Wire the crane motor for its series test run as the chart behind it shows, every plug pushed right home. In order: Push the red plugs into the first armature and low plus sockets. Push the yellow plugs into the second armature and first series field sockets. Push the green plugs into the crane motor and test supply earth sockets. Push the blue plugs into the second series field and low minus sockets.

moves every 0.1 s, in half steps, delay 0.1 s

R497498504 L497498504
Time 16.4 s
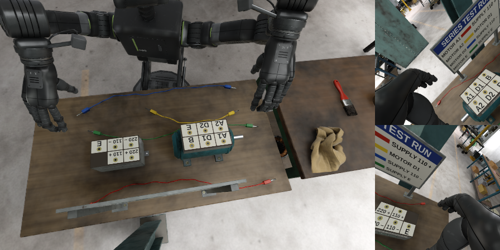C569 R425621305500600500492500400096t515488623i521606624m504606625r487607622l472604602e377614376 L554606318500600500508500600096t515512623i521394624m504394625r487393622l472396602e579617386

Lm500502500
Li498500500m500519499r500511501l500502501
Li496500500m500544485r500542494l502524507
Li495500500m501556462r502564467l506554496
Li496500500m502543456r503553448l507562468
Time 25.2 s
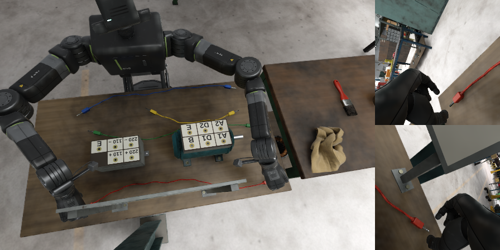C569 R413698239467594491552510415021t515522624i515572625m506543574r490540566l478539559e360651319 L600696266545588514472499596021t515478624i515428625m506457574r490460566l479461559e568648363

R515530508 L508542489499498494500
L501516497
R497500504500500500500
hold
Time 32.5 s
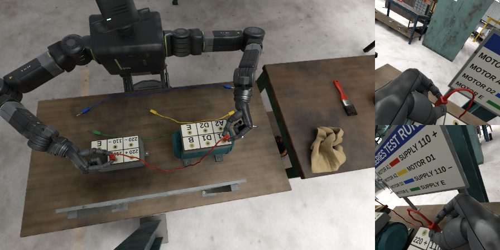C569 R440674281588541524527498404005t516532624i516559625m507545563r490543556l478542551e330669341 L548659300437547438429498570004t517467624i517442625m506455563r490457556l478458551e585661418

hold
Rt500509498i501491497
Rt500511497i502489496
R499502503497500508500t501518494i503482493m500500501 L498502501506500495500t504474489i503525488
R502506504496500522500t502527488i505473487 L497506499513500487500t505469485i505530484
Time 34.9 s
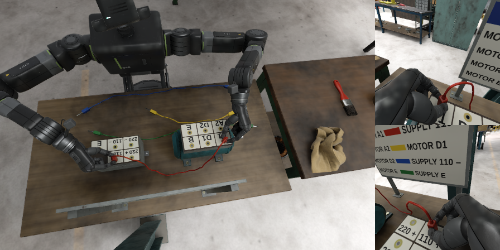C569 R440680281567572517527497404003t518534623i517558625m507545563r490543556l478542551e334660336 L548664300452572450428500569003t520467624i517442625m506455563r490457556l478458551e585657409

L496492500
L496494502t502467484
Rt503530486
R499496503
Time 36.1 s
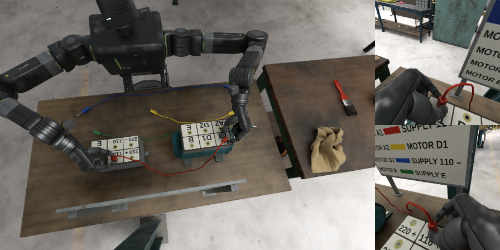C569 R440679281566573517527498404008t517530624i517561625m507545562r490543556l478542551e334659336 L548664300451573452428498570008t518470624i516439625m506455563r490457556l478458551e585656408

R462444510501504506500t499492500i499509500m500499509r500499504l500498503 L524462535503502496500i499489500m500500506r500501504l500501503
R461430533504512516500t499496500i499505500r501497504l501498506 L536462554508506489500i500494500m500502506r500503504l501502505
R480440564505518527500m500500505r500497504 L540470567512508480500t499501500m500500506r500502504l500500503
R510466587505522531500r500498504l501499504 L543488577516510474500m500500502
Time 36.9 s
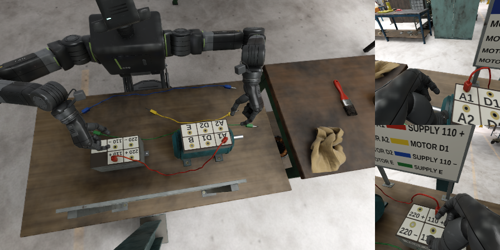C569 R439669299549587510509506401022t515521624i515572625m507543574r490540564l479539559e337645335 L560659320464587466434502575022t515479624i515427625m507457573r490461564l478460558e585660419

R566540592504524534500r500501501e630422442 L522554570519514470500r500499501
R567546589504524534500 L516562563519512470500
R566548587504526534500 L514566558520512472500l500501501e491530540
R567552585505526536500 L511572553520512470500
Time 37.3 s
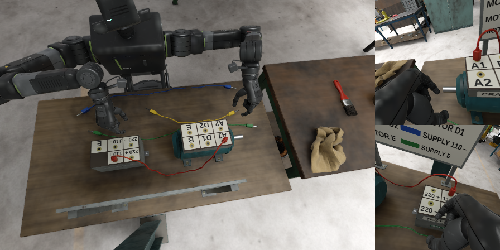C569 R450677316529596505492508401022t515521624i515572625m507543574r490540566l478539560e360631325 L565670334478596480441504581022t515479624i515427625m507457574r490460566l479460559e583665428

R568554582506526535500e692454486 L509578545520512470500
R569556579505524533500e692446517 L505582538519512470500e492520533
R565562579504524534500e687464529 L501586533520512472500
R562570574504524534500e676506525 L499588525520512472500
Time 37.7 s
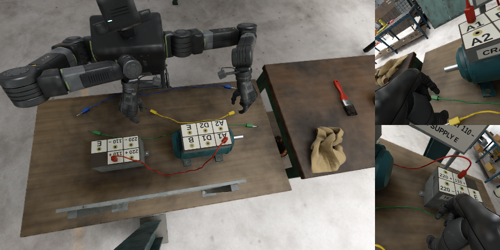C569 R462687332507600504473506404022t515521624i515572625m507543574r490540566l478539560e395621323 L568684343496600494448503586022t515479624i515427625m507457574r490460566l478461560e581669435

R554570562505522531500e655540518 L499582516518512473500
R543568545505518524500e619558510 L496572506513510478500
R525552528503512514500e574548505 L496552504509506487500
R510530515501506506500e538532501
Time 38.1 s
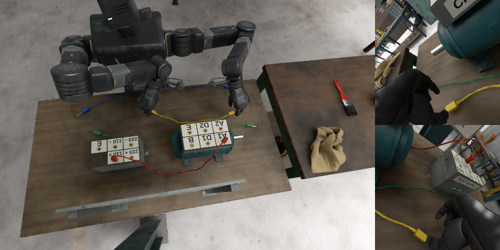C569 R472700344487599507459501409022t515521624i515572625m507543574r490540566l478539560e424624328 L569700347513599506455501589022t515479624i515427625m507457574r490460566l478461560e580670438

L496506502
hold
hold
hold
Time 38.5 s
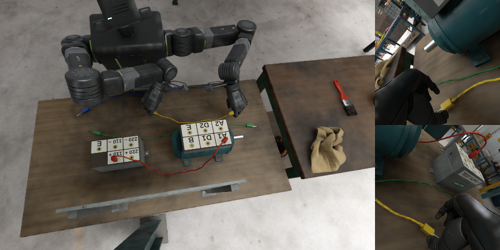C569 R473704346485599507456500410022t515521624i515572625m507543574r490540566l478539560e429628328 L568704347515599507456500590022t515479624i515427625m507457574r490460566l478461560e580670438

hold
L498498501
L500498500
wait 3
R496518502t500504500i500495500e506526490 L496516502499500498500t500495500i500505500
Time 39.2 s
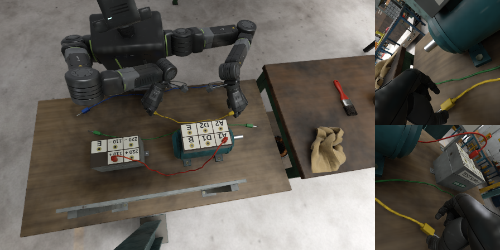C569 R473704346485599507456500410022t515521624i515572625m507543574r490540566l478539560e429628328 L569704347515599507456500590022t515479624i515427625m507457574r490460566l478461560e580670438

R496536502501500502500e511550481 L496532502501502497500e498504505
R496542502e512560480 L495540503i500505500
R498530501t500503501i500495500e508546485 L498530501t500496500i500505500
R496516502t500503500i500495500 L497516504t500496500i500505500
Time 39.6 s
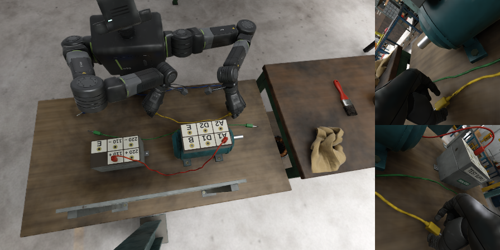C569 R473710346484598508456500410016t515525624i516568625m507543574r490540566l478539560e430636325 L568710347516598508457500590015t516474624i515432626m507457574r490460566l478461560e580670438

Rt500503500i500495500 Li500505500
R498500501t499505500i500495500 Lt499496500i500506500
Ri500495500 Lt499496500i500506500
Rt499504500i500495500 Lt500496500i501506500
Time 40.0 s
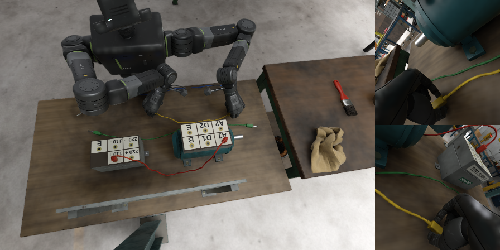C569 R473712346484598508456500410009t515529624i516562626m507543574r490540566l478539560e430639324 L568712348516598508457500590008t515470624i515438626m507457574r490460566l478461560e580670439

Rt500504500i501494500 Lt500496500i501506500
Rt500503500i500499500 L498498501i501505498
Rt501505499i501494498 Lt500492498i501509497m500500498r500500498l501499498
Rt501509497i502490496m500500498r500500497l501501498 Lt501487496i502513495m500500497r500500497
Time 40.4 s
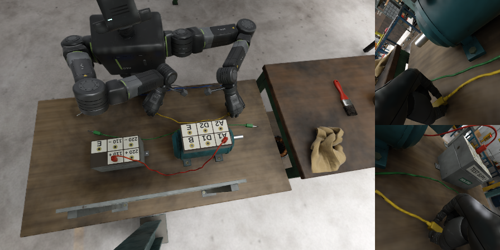C569 R473712346484598508456500410005t515531625i516559626m507543574r490540566l478539560e430638324 L568712347516598508457500590005t515469625i516441626m507457574r490460566l478461560e580670439

Rt501513496i502486495m500500497 Lt501487495l501500497
Rm500500497r500500497l501501497 Lt501486495i502514495m500500497r500500497l501500497
Rt501514496m500500497r500500497l501500497 Lm500500497r500500497
Rm500500497 Lm500500497l500500498
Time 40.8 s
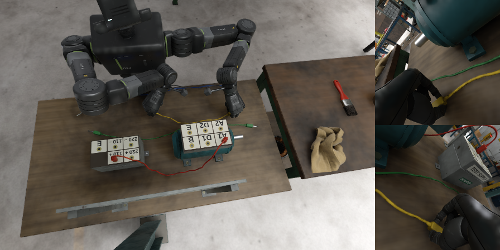C569 R473712346484598508456500410004t515532624i516558625m507543571r490541563l479540557e430639324 L568712347516598508457500590003t515467624i516442626m507456571r490460562l479461556e580670439

R498482501498500496500t502518494i503483493m500500497r500500497l500500498 L498482501497500504500t502482494i503518493m500500497r500500497l500500498
R498456501497498490500t502519494i503482493m500500497r500500497l500500498 L498458501496500509500t503481494i504520493m500500497l500500498
R502424495495496480500m500500497l500500498 L499430498491500518500m500500497r500499497l500499498
R506400490492492471500m500500497r500501497l500501498e448414517 L498414496488500529500m500500497l500499498e496518511
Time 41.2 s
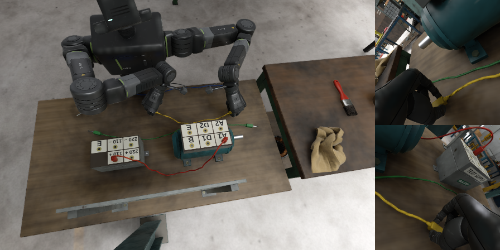C569 R473707345488599507457501410003t515532624i516558625m507543568r490540559l479540554e429637324 L568708347513599506457500590003t515467624i518442626m507456567r490460559l479460554e579670440

R515388481488492463500e434384533 L496406493482500536500e495520507
R524386477488490459500i503481493m500500497l500501498e429392538 L496404491481500539500i499520491m500499497r500499498l500499498e496516497
R534392469487490457500e430414535 L491408487481500539500e504506489
R538398461487490457500m500501498r499501499l500501499e436442523 L488410481484500539500t507482494r500499499
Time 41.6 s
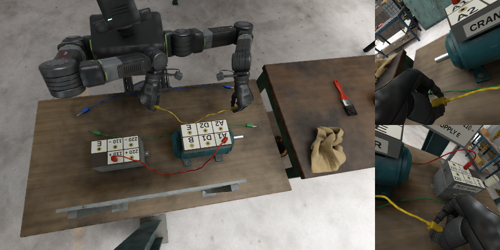C569 R478687342511599500463504407003t515533624i516558626m507544564r490541557l479541552e417619328 L567691345490599495457501590003t513467624i519442626m507456564r490459557l478459552e579673441

R545404452487490457500e447464515 L484412477484500539500
R551410450488490459500 L483414475483500538500i501519492r499498499l500499500
R556416447488490459500 L480418470481500539500
R559422443487492457500 L478420466481500539500
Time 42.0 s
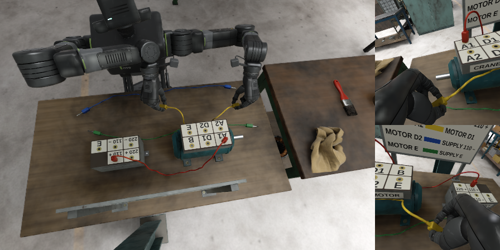C569 R488669333538592495471506405004t515532624i516558626m507544563r490542556l478542551e406611331 L564674340466593484457500590004t516468624i516442626m507455563r490457556l478458551e580672437

R563430439487492457500 L475424463481500539500
R566436435487490457500 L471426461481500539500
R570440434487490457500 L467430456482500540500
R573448432486490455500 L465434453482500540500
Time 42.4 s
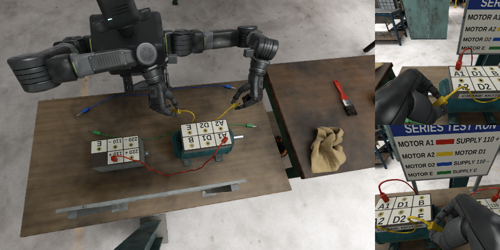C569 R502656321561579492478507403004t514532624i516558626m507544563r490542556l478542551e402613329 L558660333445579473457500590004t517468624i516442626m507455563r489457556l478458551e582669432

R576456428486492455500 L462440447482500540500
R579466426487490457500 L459448445481500539500
R581480426487490457500 L453462438481500539500
R582498427487490457500 L452484435481498539500
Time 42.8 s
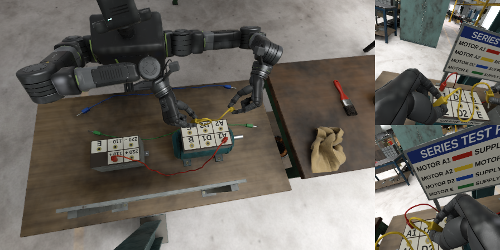C569 R517647307581558491486504401004t514532624i516558626m507544563r490542556l478542551e404620324 L551649322427559465457500590004t517468624i516442626m507455563r489457556l478458551e583665427

R571524437488492459500 L455512442482498536500
R552546456490494467500 L469540462487500531500t501481493
R529548477493496477500 L484546481489500523500
R511530495 L494528496
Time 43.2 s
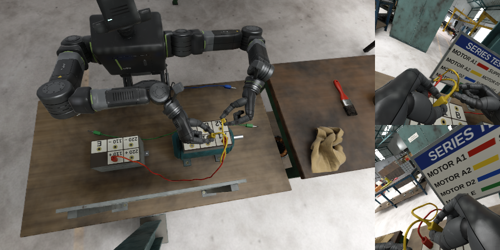C569 R531651296593537492491500400004t514532624i516558626m507544563r490542556l478542551e410633319 L544652311416537460457500590004t517468624i516442626m507455563r489457556l478458551e584664424

L496506502
hold
hold
hold
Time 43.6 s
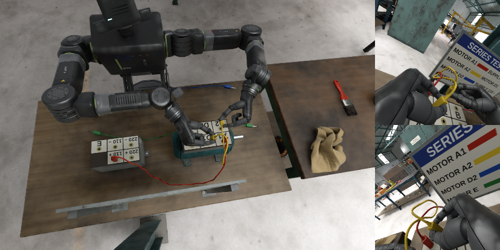C569 R531654296594534492492499400004t514532624i516558626m507544563r490542556l478542551e411638317 L544654311415534459457500590004t517468624i516443626m507455563r489457556l478458551e583665426

hold
Rt503519493r500501499 L496498502t500481493
R498496501 L495496503
hold
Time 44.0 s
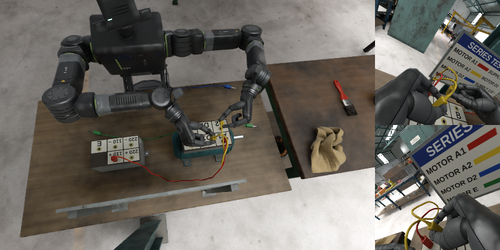C569 R531654296594534492492500400004t515533624i516558626m507544563r490542556l478542551e411638317 L544654311415534459457500590004t516468624i516442626m507455563r489457556l478458551e584665426

hold
R496498502 L496498502
hold
hold
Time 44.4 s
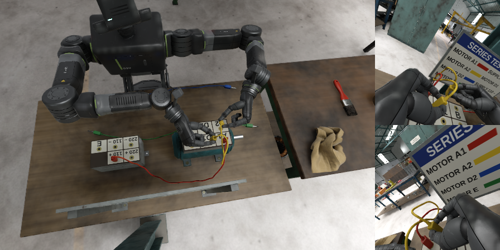C569 R531654296594534492492500400004t515533624i516558626m507544563r490543556l478542551e411638317 L543654311415534459457500590004t516468624i516442626m507455563r489457556l478458551e584665426

hold
hold
hold
hold
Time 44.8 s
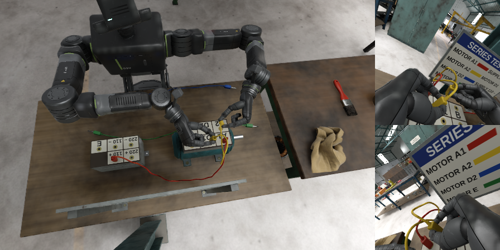C569 R531654296594534492492500400004t515533624i516558626m507544563r490543556l478542551e411638317 L543654311415534459457500590004t515468624i516442626m507455563r489457556l478458551e584665426

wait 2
R498502501502500499500 L495500498495500498500
R497508499 L494504496491502496500
R497514499 L490508494487502493500
R498514501 L491508496487502493500
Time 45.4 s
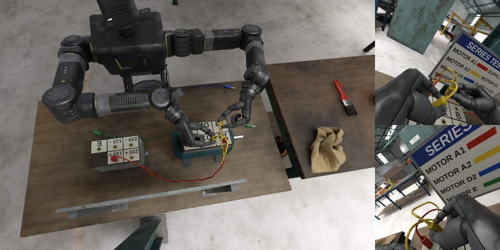C569 R531655296594534493492501400004t515533624i516558626m507544563r490543556l478542551e411639317 L543654310416534459457503590004t515468624i516442626m507455563r489457556l478458551e583665426

R497512504e503500501 L492510497491502496500
R497508504e503500501 L496512500e497506504
R493502504502500504500 L496510502e498506501
R489500501501500506500 L497508504e500508500
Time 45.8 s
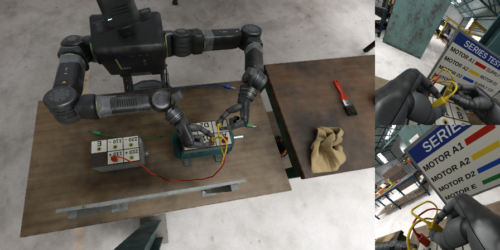C569 R531657296594534493492501400004t515533624i516558626m507544563r490543556l478542551e411639317 L542657309416534458458509590004t515468624i516442626m507455563r489457556l478458551e583666426

R486496503500500509500 L502502504501500497500
R486500503500500509500 L508498507502500495500
R490502503500500509500 L511494508502500495500
R494506501502500508500 L513494509502500495500
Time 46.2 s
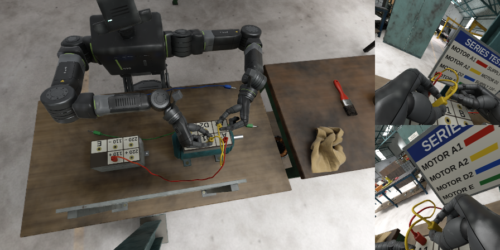C569 R530658296592538493492501400004t515533624i516558626m507544563r490543556l478542551e410637317 L543658310416536458459510591004t515468624i516442626m507455563r489457556l478458551e583667427

L513496509502500495500
L511498508504500494500
L505502506503500492500
L502504504503500492500
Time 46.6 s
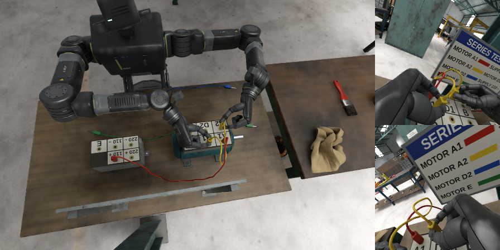C569 R529659295591542493492501400004t516533624i516558626m507544563r490543556l478542551e410636317 L546658311418539459459509591004t515468624i516443626m507455563r489457556l478458551e583667428

hold
hold
L499500503
hold
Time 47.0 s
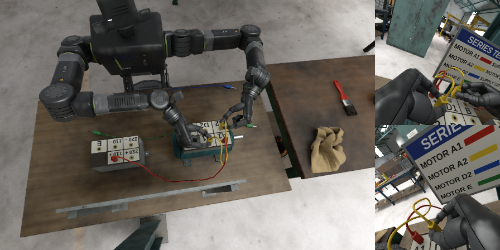C569 R529659295591542493492501400004t516533624i516558626m507544563r490543556l478542551e410637317 L546659311419542459459510591004t516468624i516443626m507455563r489457556l478458551e583667428

Rt502518494i504481492
R499502503500500509500t503526489i506473486 L496502502505500493500t502472489i505527487
R501506502502500521500t503531486i506468482 L496506502510500479500t503467485i507532483
R501506502502500535500t502533485i504467482e525478514 L496508500515500468500t503466485
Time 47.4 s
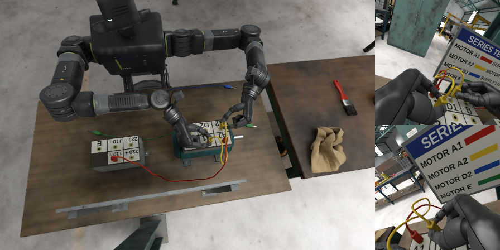C569 R529660295589544493492501400004t517532624i517557625m507544563r490543556l478542551e410636317 L546659311420544460459509591004t516467624i516443626m507455563r489457556l478458551e583667427

R501510502505500540500i506468483 L496512500518500464500i506533482
R503514501505500542500 L495516498520500463500
R504516500505500542500 L495512498520500463500
R502520504504498534500 L496522500515500468500
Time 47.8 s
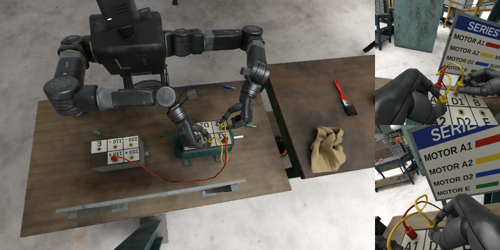C569 R529661295577564494492501400003t517533624i517557625m507544563r490543556l478542551e415632321 L546661311431564465461509592003t517467624i517443626m507455563r489457556l478458551e584664423

R499536503502498521500e525514501 L496536500511500481500
R499542503e511528490 L498542501
R499540503e507528492 L497540499
R501520502
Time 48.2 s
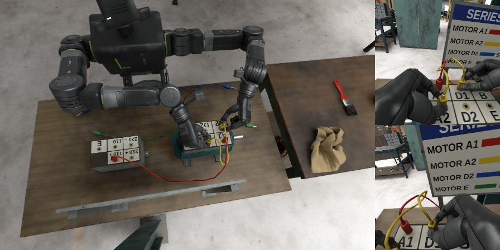C569 R529664296569572494492500400003t518533624i517557625m507544563r490543556l478542551e419632322 L546664312438572467462509592003t519467624i517443626m507455563r489457556l478458551e584662420

hold
hold
hold
R501506502 L495506498
R501492502 L495494498
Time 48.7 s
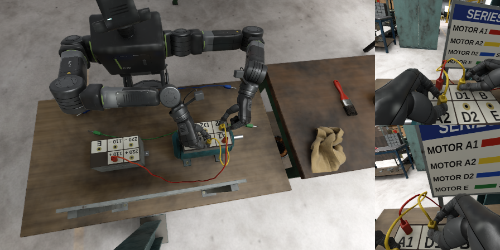C569 R529664296570572494492499400003t518533624i517557625m507544563r490543556l478542551e419632322 L546664312438572467462509592003t519467624i517443626m507455563r489457556l478458551e584663420

R501490502 L496492500
L496492500
hold
Rt504533485
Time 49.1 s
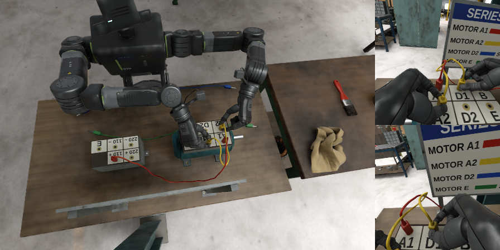C569 R529664295568573495492501400003t516533624i516557625m507544563r490543556l478542551e419632322 L546664311439573469462507592003t518467624i516443626m507455563r489457556l478458551e585662419

hold
R496496502t502518494i503482493 L496496502t501482494i503517493
R496498502t499500500i500499500 L496498502t501500500i500501500
R496500502t500499500i500501500 L496500502t500501500i500499500
R496504502t500499500i500501500 L496502502t500501500i499499500
Rt500498499i500501499 Lt500501499i500498499
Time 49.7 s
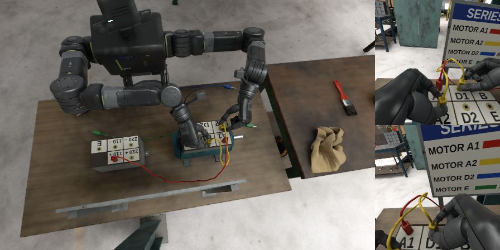C569 R529664296568573495492500400006t516531625i516559626m507544563r490543556l478542551e419631322 L546664311439573469462507592006t518469625i516441626m507455563r489457556l478458551e585662419

R496502502i500502499 Lt500502499i500498499
R490490503t499492499i499509499m500500503r500499504l501498502 L504490504t499508499i499491499m500501504r500502504l501502502
R481470503t499490500i499515499m500499504l500499503 L514474511t498511500i499487500r500501503l500501502
R470452504t499493500i499511500m499499508r500498507l501498506 L526454516t498507500i499489500m500501508r500502507l500501504
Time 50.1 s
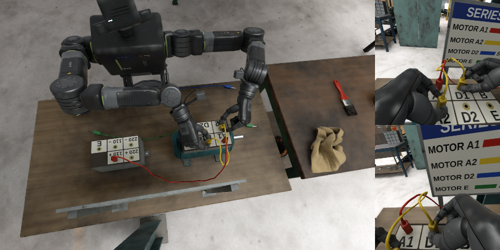C569 R529664296568573495492501400010t516528624i516562625m507544563r490542556l478541552e419631322 L546664311439573469462507592010t517472624i516438625m507456563r490457556l478458551e585662419

R461442506t500497501m499499507 L534444519m500501507r500500504l500501503
R456444506i500500501m499500506r500500504l500500503 L534442519i500499500m499500506r500500504l501503504
R457448504m500500502r500500502l500500502 L529446517m499500504r500500502l501502503
R470464504m500500502r500500502l500500502 L517460512r500500502l501501504
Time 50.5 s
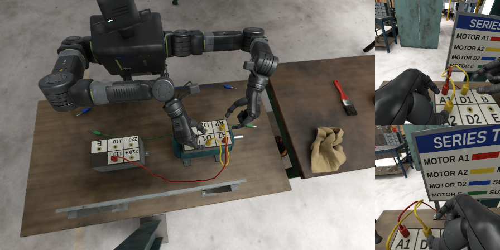C569 R523654296568573495492500400022t515521624i515573625m506543572r490541563l479539557e413627322 L552655315439573469462507592022t516479624i515427625m507457572r490459562l478460556e584661420

R483480502 L508478507r500500502l501500502
Rr500500502 Lr500500502
Rm500501501 Ll500499501
L498498501r500501501
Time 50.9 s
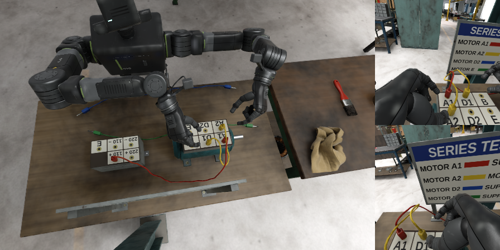C569 R519650296568573495492500400022t515521625i515573626m506543573r490541565l478539559e409625323 L555650316439573469462507592022t516479624i515427625m506457574r490459565l479461559e585661419

B499500500
B493500500
B481500500
B467500500
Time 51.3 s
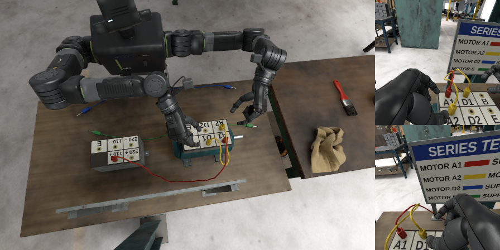C569 R519651297568573495492501400022t515521625i515573626m506544574r490541566l478539559e409625323 L555651317439573470462507592022t516479624i515427625m506457574r490460566l478461560e584661420

B454500500
L496492511 B444500501
B437500501
B434499500
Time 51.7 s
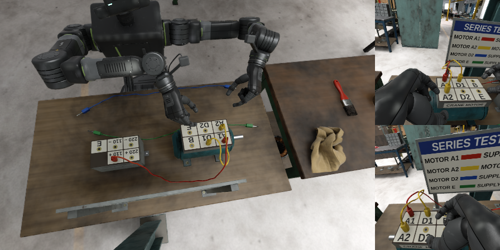C569 R516650318568573495493500400022t515521625i515573626m506544574r490541566l478539559e406624340 L552650338439573469462507592022t516479624i515427625m506457574r490460566l478461560e582661437

B435499500
B438500500
B444500500
B452500500
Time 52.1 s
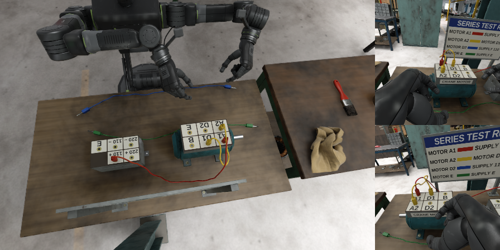C569 R511650343568573495492500400022t515521625i515573626m506544574r490541566l478539559e402625366 L547650363439573469462507592022t516479624i515427625m506457574r490460566l478461560e577661463

B465500501
B478500501
hold
hold
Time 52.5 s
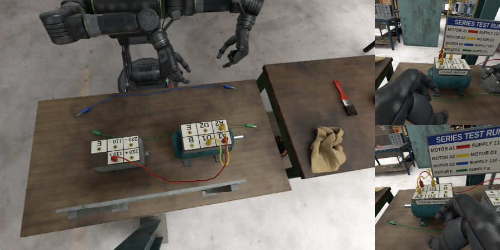C569 R510649357568573495493500400022t515521625i515573626m506544574r490541566l478539559e400625381 L545650377439573469462508592022t516479624i515427625m506457574r490460566l478461560e575661478

hold
hold
hold
hold
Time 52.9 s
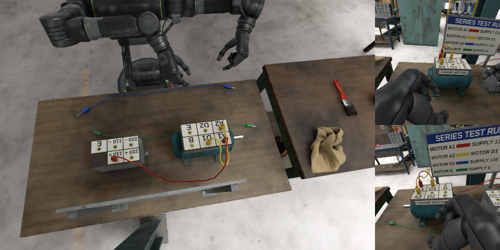C569 R510650355568573495493501400022t515521625i515573626m506544574r490541566l478539559e400625381 L546650375439573469462507592022t516479624i515427625m506457574r490460566l478461560e575661478

hold
hold
R474504497501500506500 L509508487502502490500
R448510495503502514500 L521518476504506480500
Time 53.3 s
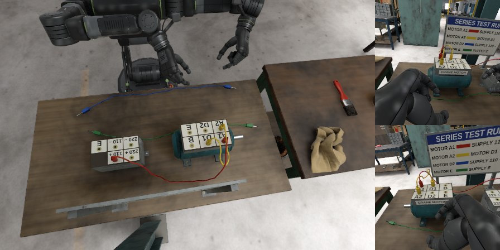C569 R510650356568573495493501400022t515521625i515573626m506544574r490541566l478539559e400625382 L546650376439573469462507592022t516479624i515427625m506457574r490460566l478461560e575661478

R417516490504502525500 L531530464506508472500
R402522484505504531500 L535534458504510469500
R393526482505504533500 L537538454505510466500
R390530482506504535500 L539538453504510464500
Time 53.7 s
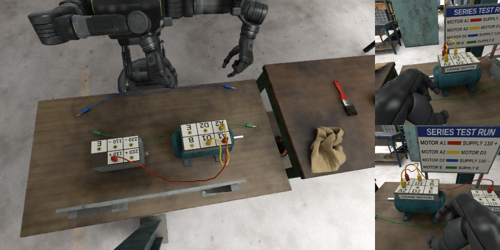C569 R494654353556583496491501400022t515521625i515573626m506544574r490541566l478539559e392624381 L552656369451584475469510594022t516479624i515427625m506457574r490460566l478461560e575658473

R389532480507504537500 L537538454507510465500
R389532480507504537500 L538540456507510465500
R390536477507504537500 L538542456505510466500
R392538476506504535500 L538542456504508464500
